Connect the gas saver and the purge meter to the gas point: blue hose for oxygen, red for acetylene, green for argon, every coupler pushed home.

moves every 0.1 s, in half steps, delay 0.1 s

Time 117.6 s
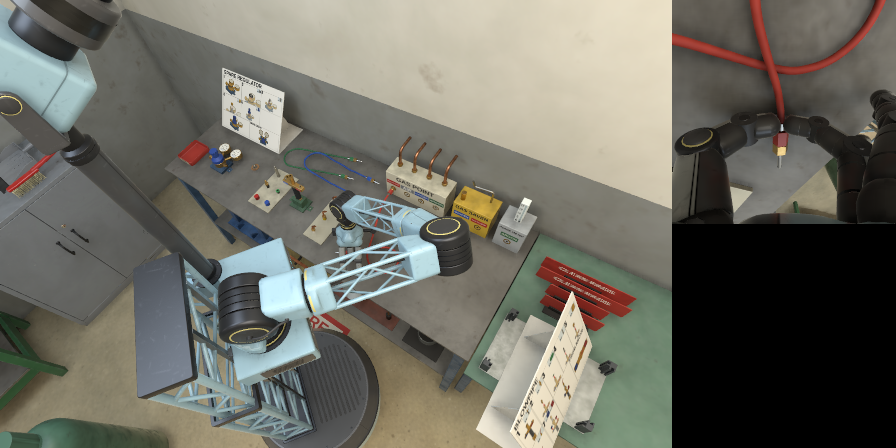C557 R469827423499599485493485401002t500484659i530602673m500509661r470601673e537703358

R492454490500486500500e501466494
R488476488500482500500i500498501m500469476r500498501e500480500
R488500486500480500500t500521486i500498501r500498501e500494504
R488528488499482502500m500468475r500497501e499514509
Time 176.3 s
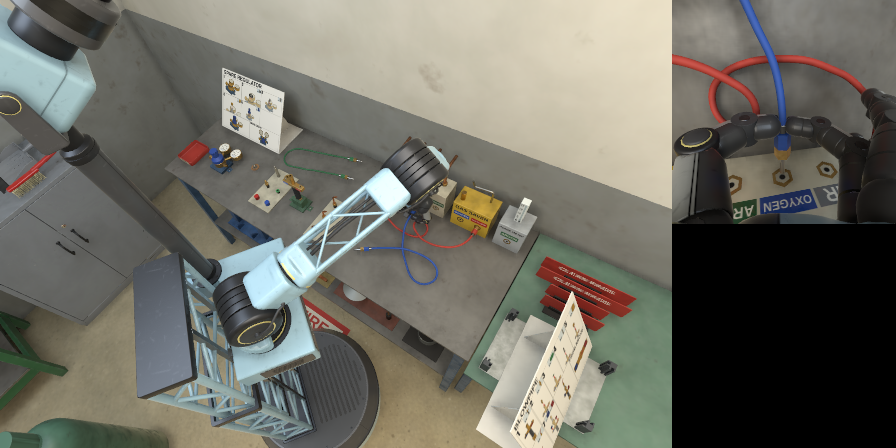C557 R529822456480598507424480562003t500484657i530594676m500511659r470594676e520663383

R508500510
R507500509
R505500508
R507500509
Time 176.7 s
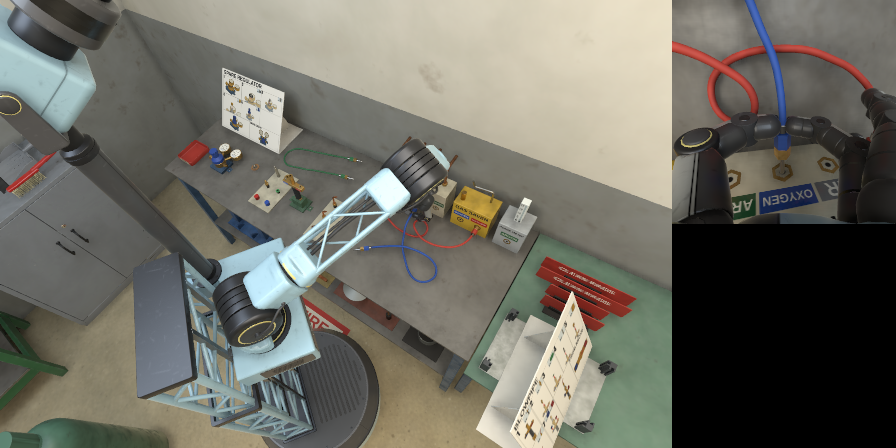C557 R531822458480598506424481562003t500484657i530594676m500511659r470594676e519665384

R509498512
R509498512
R505500508
hold
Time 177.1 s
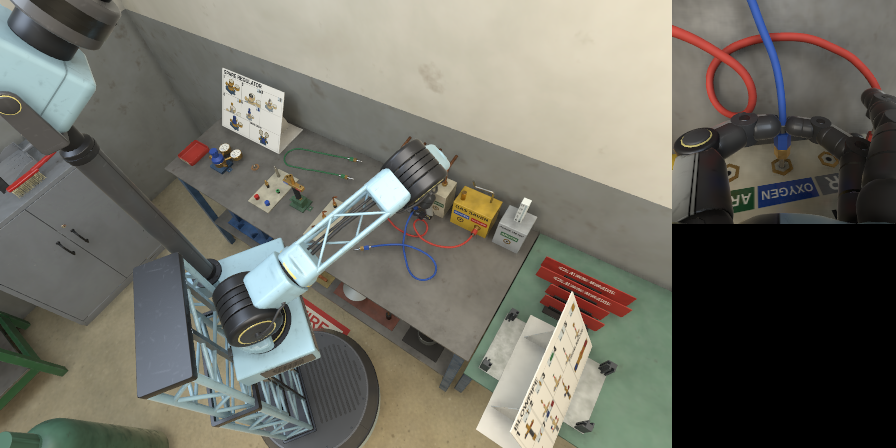C557 R532822460480598506424481562003t500484657i530594676m500511659r470594676e519666385

hold
hold
R508498510507496497500t500518489i500499501m500472480r500499501
R514498515512494491500t500515492i500498501m500476485r500498501
R516498519515492490500t500512494m500481489
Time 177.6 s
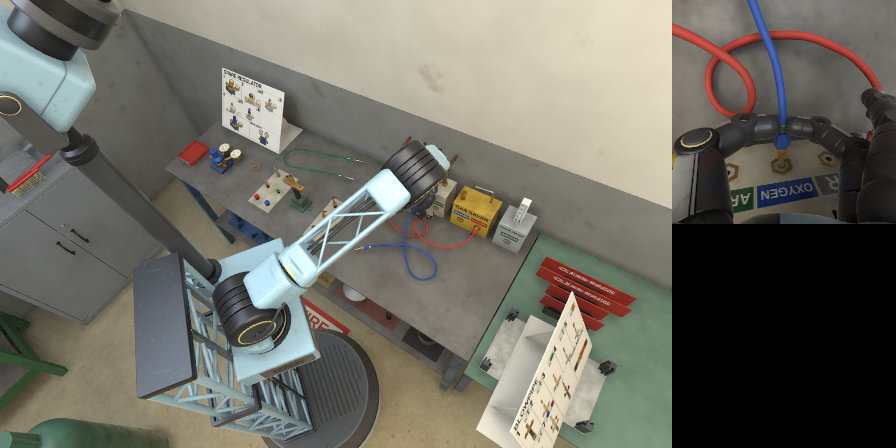C557 R532822461481598508423480560004t500484657i530594676m500511659r470594676e520666385

R514496520515492490500t500509495m500484491
R517496522511494493500t500509496i500501500m500486493r500501500
R520496526t500508496m500487493
R515500521t500507496m500488493
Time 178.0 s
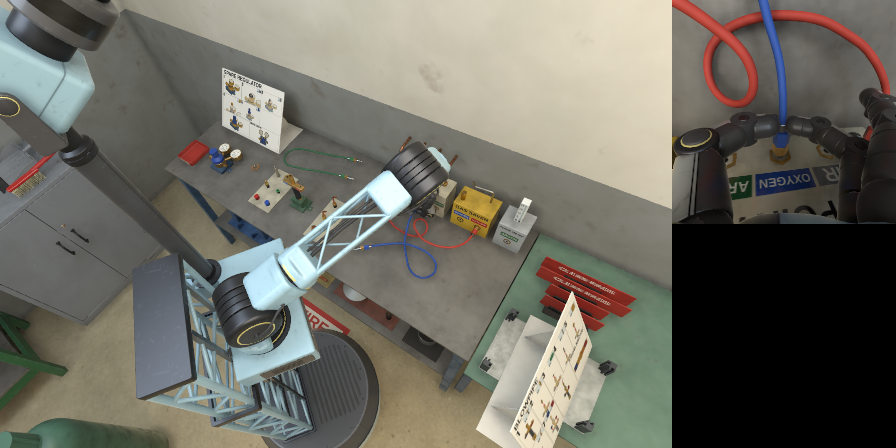C557 R535822463487598516419480555005t500484658i530593677m500511660r470593677e520665383

R510498518t500507497m500489494
R511498516
Rt500506497m500490495
R507498509
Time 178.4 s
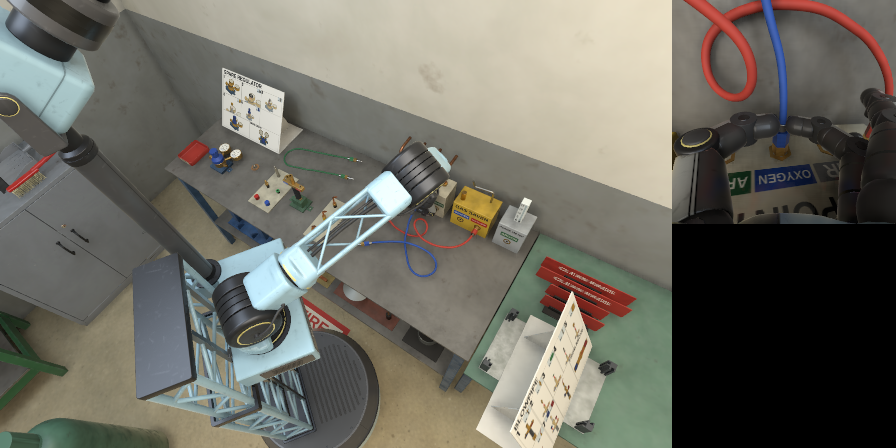C557 R535822464487598516419480555005t500483658i530594677m500512660r470594677e520666383

R502498501
R499498497
R496498495
R496500495
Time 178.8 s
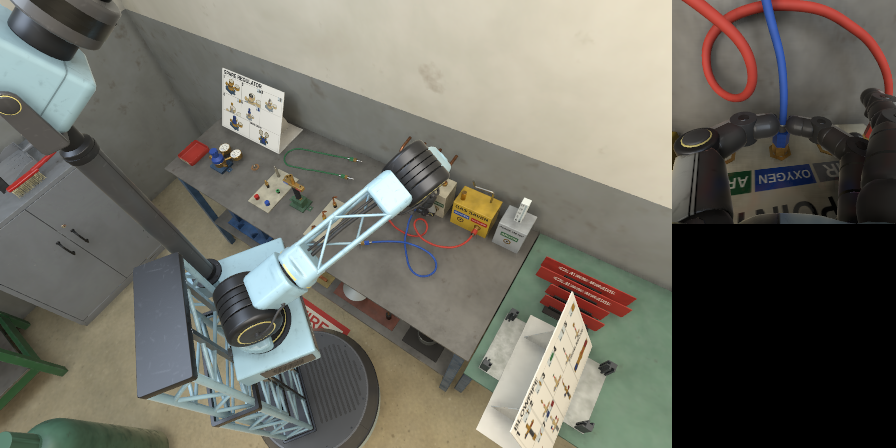C557 R535822464487598517419480554005t500483658i530594677m500512661r470594677e520665382

Rm500491495
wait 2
R497500498t500505497i500503498m500492495r500504498
R498496499t500499499i500515492m500500498r500515492
R500480493t500493499i500522487m500509499r500521488
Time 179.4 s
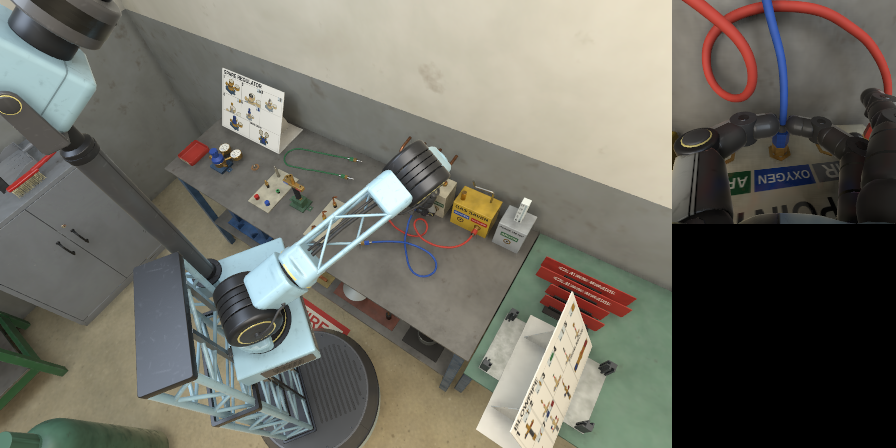C557 R535822464487598516418480554006t500483658i530594676m500512661r470595676e520665382

R501462487t500492500i500525484m500511500r500517489
R503450483t500493500i500518487m500510501r500516489
R502448485r500512491
R502452485i500503497
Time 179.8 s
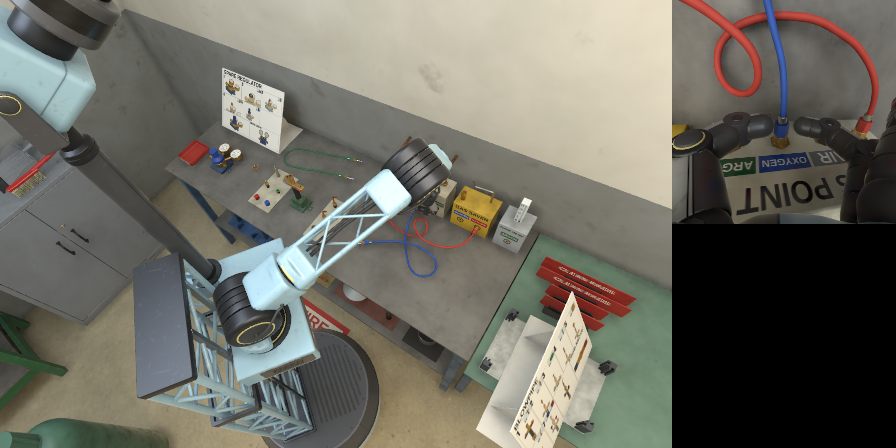C557 R535815462487598517418480554022t500476658i530622660m500522660r470617663e520659379

R501460487
R501476491
hold
hold
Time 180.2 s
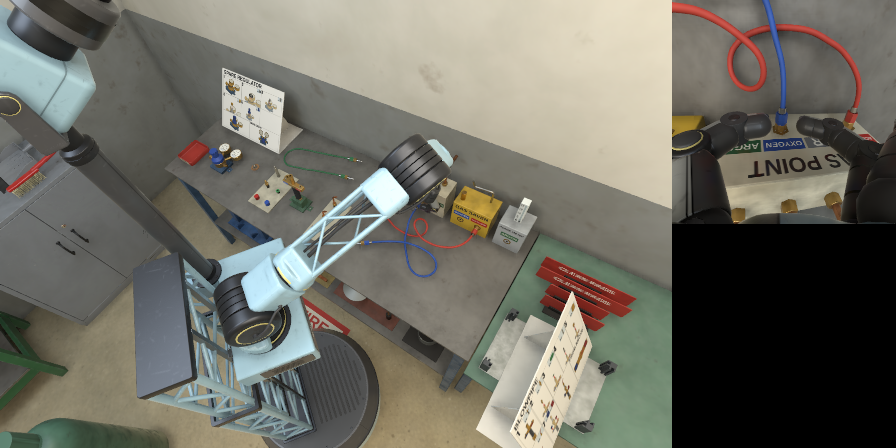C557 R535807459487598517418480554026t500474658i530625657m500524660r470624657e519652375

hold
R495490497500510500500
R488482493500520500500
R482474487500528500500
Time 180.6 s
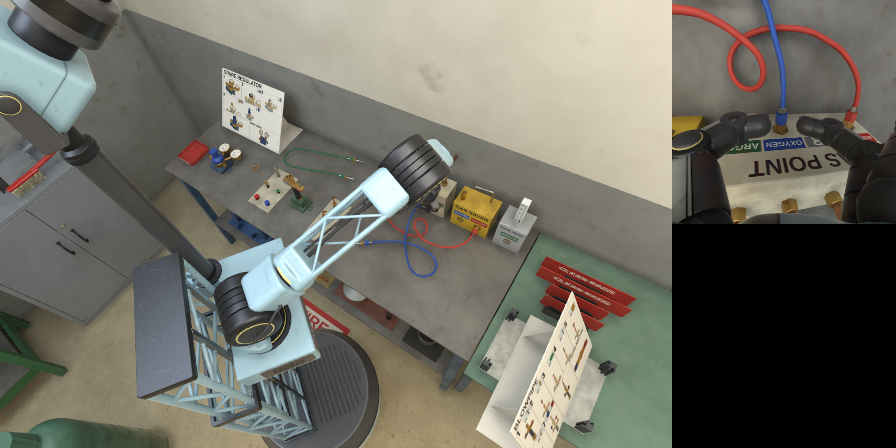C557 R535806459488598517421480558026t500474658i530625657m500524660r470624657e517649375

R480472483499534502500
R481470481499536502500
R481470481500538500500
R479472480502538501500
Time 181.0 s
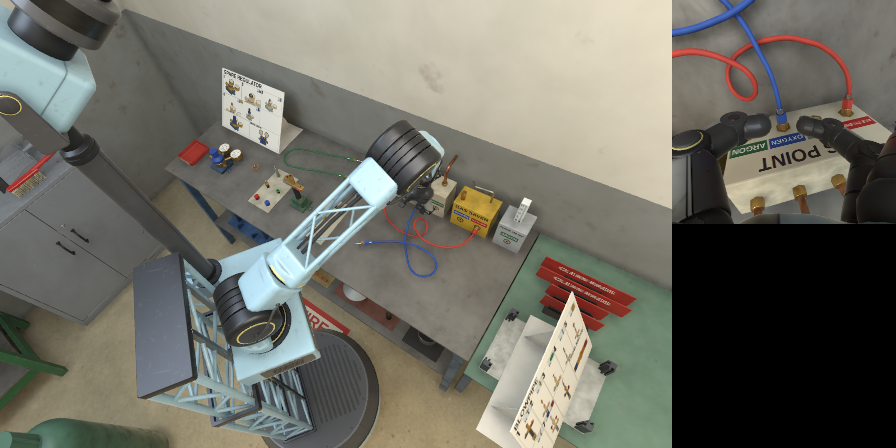C557 R531800455492598520439479576026t500474658i530625657m500524660r470624657e510638376

R482474480501536503500
R483476478501536503500
R482478480502536501500
R482478480502536501500
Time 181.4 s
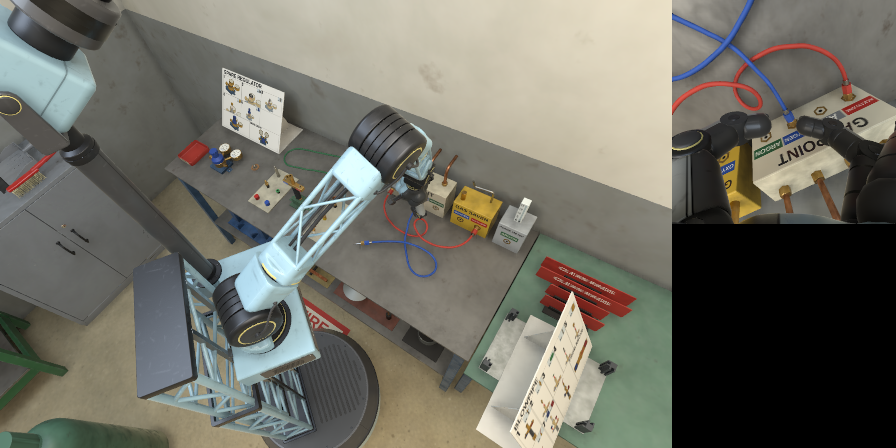C557 R527795452496597522460478589026t500474658i530625657m500524660r470624657e504631376

R485480479503536502500
R486480480503538502500
R485480482502538501500
R484484481502536501500
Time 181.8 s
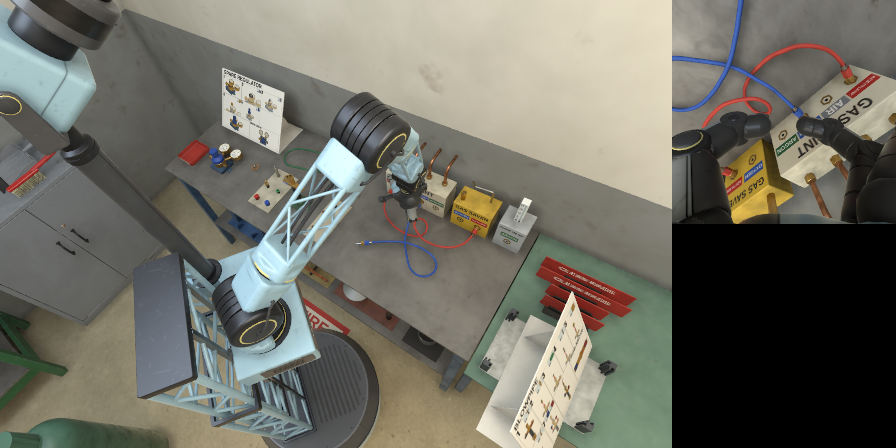C557 R524790447502597526490475596026t500474658i530625657m500524660r470624657e494621377

R484486481502536501500
R485486482503536502500
R487486483503536502500
R486488485502538501500
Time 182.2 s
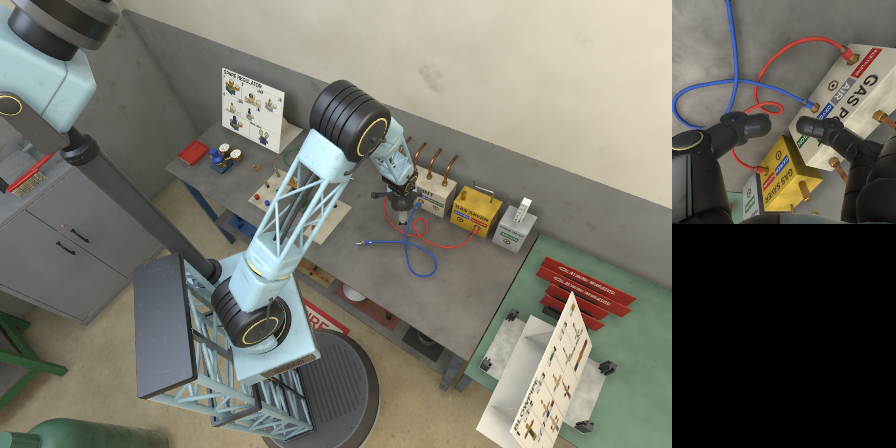C557 R520786443508596526517473595026t500474658i530625657m500524660r470624657e487616379

R486488485502538501500
R487490487502536501500
R489492487502536504500
R488494488502536504500
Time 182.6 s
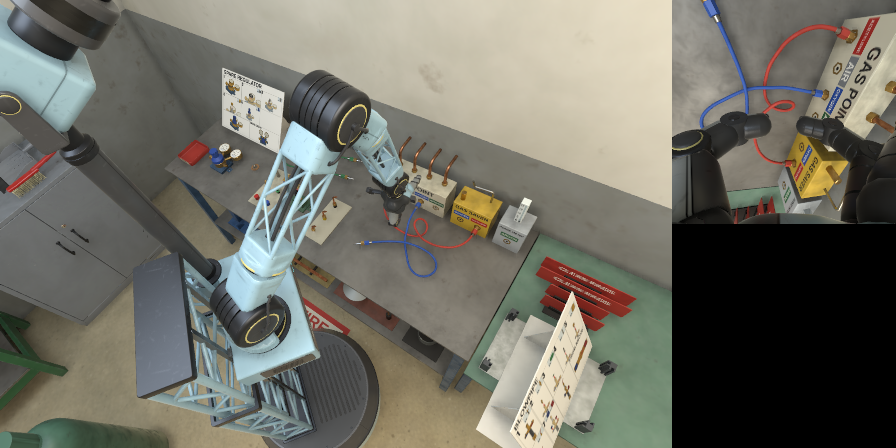C557 R518784440514596525540471587026t500474658i530625657m500524660r470624657e480613382

R487494490502536504500
R488494493502536504500
R490498494501536505500
R490500494503536507500
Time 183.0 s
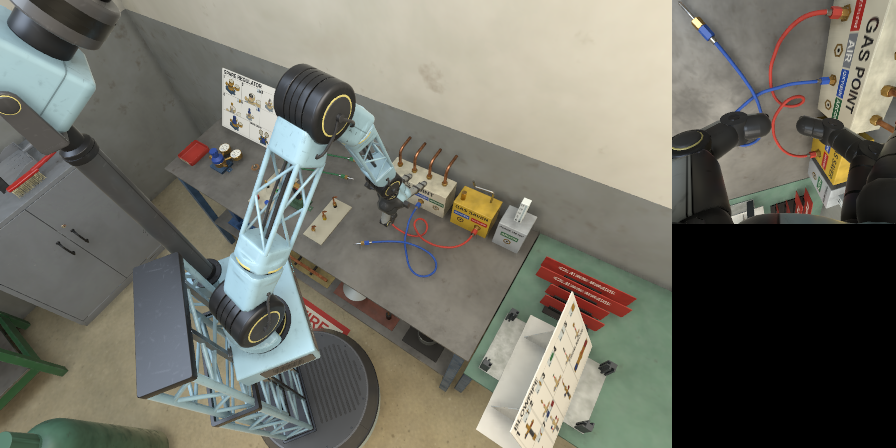C557 R516783438517596524563471572026t500474658i530625657m500524660r470624657e474610385

R489500496503536507500
R489502496503536507500
R489504498504536505500
R489506498504536505500
